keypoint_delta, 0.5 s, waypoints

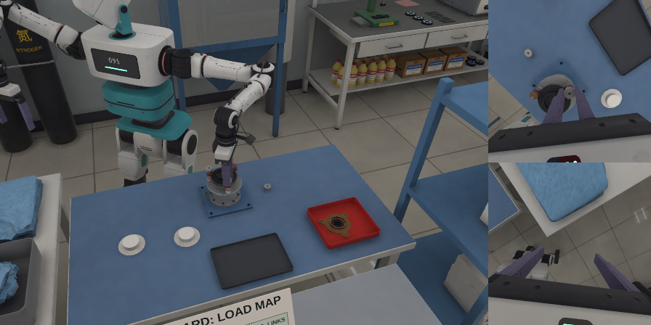R -878 842 1268, 0 100 0, -94 0 35, 128. L -59 923 1031, 0 100 0, -21 0 -98, 26. Base. Camera 1068, 0 63 77, 100 0 0

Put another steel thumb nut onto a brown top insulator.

R500500500 L500501500490500540510500460 B500500500
